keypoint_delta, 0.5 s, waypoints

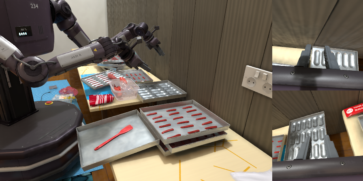R 55 269 952, 69 59 42, 33 27 -91, 28. L 168 264 1272, 64 76 12, 33 -13 -93, 28. Camera 481, 0 38 92, 100 0 0

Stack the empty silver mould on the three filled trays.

R499549499 L500547500500500501500500501
